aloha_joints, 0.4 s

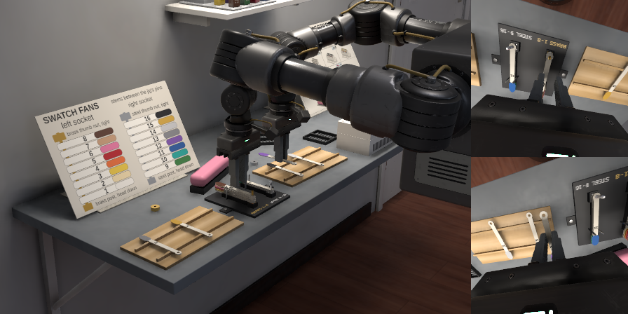R joints 95 12 -108 78 -75 8 160, 582 -131 73, -1 -1 -100, 7 100 -1, 9. L joints 97 1 -113 71 -70 13 158, 584 57 74, 0 0 -100, 5 100 0, 21. Torso joints 688. Base. Camera -303 1290 743, 55 -75 -37, -81 -59 0
[1.690, 0.024, -1.975, 1.244, -1.223, 0.235, 2.760, 0.19, 1.656, 0.218, -1.887, 1.359, -1.304, 0.148, 2.790, 0.08, 0.688, 0.000, 0.000, 0.000]

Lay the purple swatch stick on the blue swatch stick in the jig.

[1.704, 0.280, -1.984, 1.431, -1.215, 0.178, 2.679, 0.19, 1.646, 0.017, -1.903, 1.188, -1.290, 0.191, 2.805, 0.00, 0.689, 0.000, 0.000, 0.000]
